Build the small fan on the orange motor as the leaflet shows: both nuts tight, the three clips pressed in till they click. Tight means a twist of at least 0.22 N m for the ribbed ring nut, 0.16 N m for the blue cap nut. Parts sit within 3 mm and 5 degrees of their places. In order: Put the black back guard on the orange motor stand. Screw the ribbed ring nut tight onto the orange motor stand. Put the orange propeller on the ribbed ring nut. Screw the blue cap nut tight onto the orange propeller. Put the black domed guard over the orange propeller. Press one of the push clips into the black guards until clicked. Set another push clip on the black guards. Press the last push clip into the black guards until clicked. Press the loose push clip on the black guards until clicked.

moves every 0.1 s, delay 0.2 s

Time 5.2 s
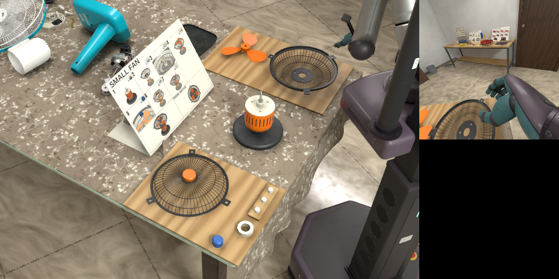C547 R618787634460570560581495559040t515519625i521575626m504574625r488575622l473575609e626669600

R499508492491517512500t500509498i500496499m500498499
R498508493491517512500t500503500i500498500m500499500
R499509493491517513500t500501500i500501500
R499509493491516513500t500497501i500502500
R499509493491516514500
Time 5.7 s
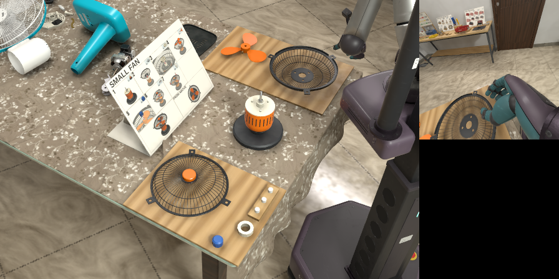C547 R617791631463570561592518534031t515524624i521570625m504571625r488572622l473574609e628667597

R499510493491516514500t500499500
R499512493491516514500
R500514493491516513500
R499516493490516513500
R499517493490515514500
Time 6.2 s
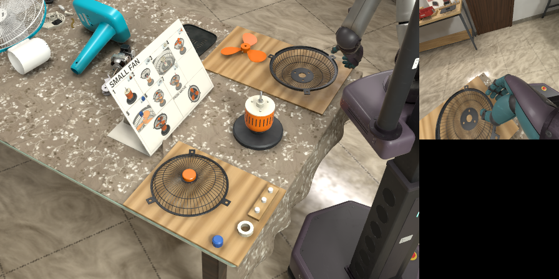C547 R616796628464570561591541506034t515522624i521571625m504571625r488572622l473574609e633666597

R499519493491515514500
R500521493491515514500
R499523493491516514500
R499524493491516514500
R500526493491515514500
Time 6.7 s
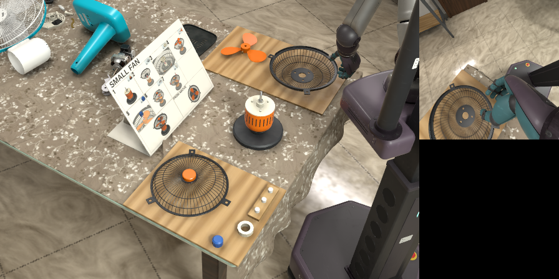C547 R615805626463571560578559478034t515522624i521571625m504571625r488572622l473574609e638669602

R500527493491515514500
R500529493490515515500
R499530493490515514500
R500527494492512512500
R500522495494510510500
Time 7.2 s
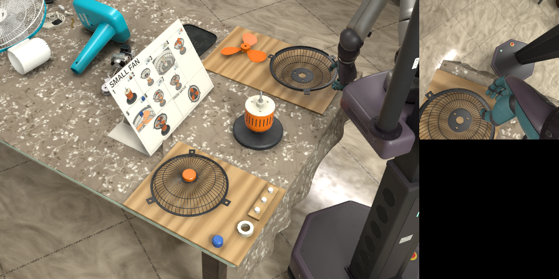C547 R614817623462571560555569453034t515522624i521571625m504571625r488572622l473574609e646679611

R500514496496506507500
R500507497
R500503498499501501500
hold
hold
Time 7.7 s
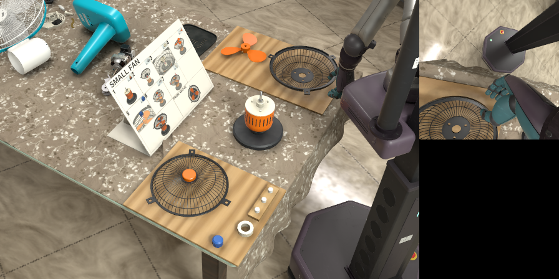C547 R613825621461571559540571442034t515522624i521571625m504571625r488572622l473574609e656690618

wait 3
R501499499
hold
hold
R498504503
R495508507
R491514511
R490516513
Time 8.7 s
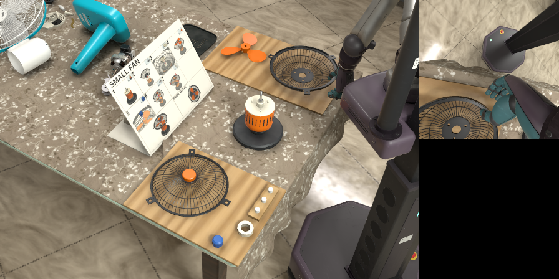C547 R613826622461571559540571442034t515522624i521571625m504571625r488572622l473574609e656690618

R489517514
R491515513
R493512510
R495509507
R497506504
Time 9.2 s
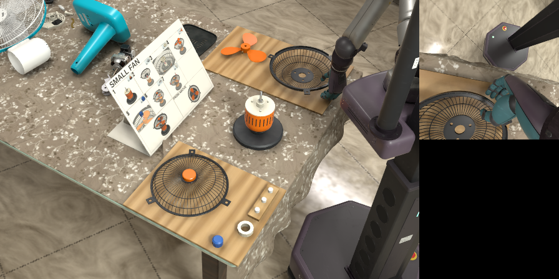C547 R609833628461571559540571441034t515522624i521571625m504571625r488572622l473574609e651697622

hold
hold
R500500500m500501500
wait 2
Rt500505500i500496500m500496500r500495500l500495500
hold
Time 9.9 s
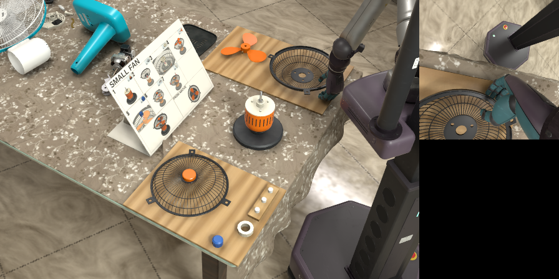C547 R608835630461571559540571441034t515522624i521571625m504570625r488572622l473574609e650699624

Ri500496500m500496500r500495500l500495500
Rt500504500i500496500m500495500r500495500l500495500
Rt500504500i500496500r500495500l500495500
Rt500504500i500496500m500495500r500495500l500495500
Rt500504500i500496500m500495500r500495500l500495500
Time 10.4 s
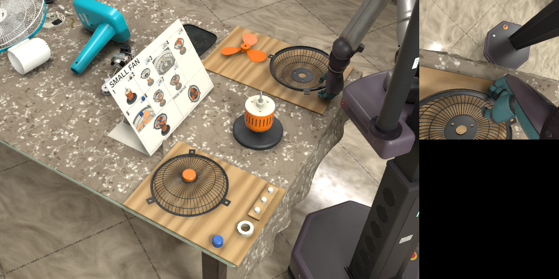C547 R607835630461571559540571441022t515528624i521566625m504564625r488565622l472567609e650699624

Rt500504500i500495500m500495500r500495500l500495500
Rt500504500i500495500m500495500r500494500l500494500
Rt500504500i500495500m500495500r500494500l500494500
Rt500504500i500495500m500495500r500494500l500494500
Rt500504500i500495500m500501500
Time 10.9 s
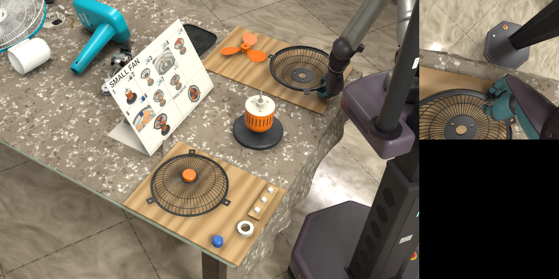C547 R607835630461571559540571441009t515534624i521559625m504557625r488556622l472558609e650699624

Rt500504500i500495500r500497500
Rt500505500i500495500
Rt500502500i500498500m500499500r500498500l500498500
Rt501512496i499493497m500496499
Rt502524489i499487494m500493497
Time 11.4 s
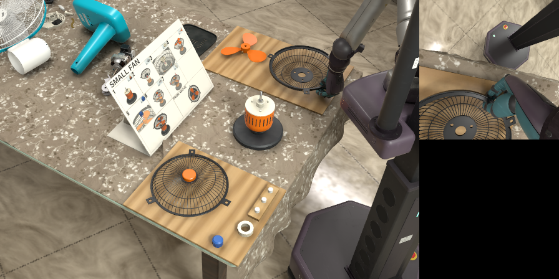C547 R607835630461571559540571441002t515538625i521554626m504557625r487551622l472553609e650699624

Rt504532483i499483491m500492496r501495497
R501498499t504529484r501494497l501498499
R500494499t504529485i500480491m501492496
R500489499500500501500i503479491r500498499
R500481499t504528486m501493497e501480491
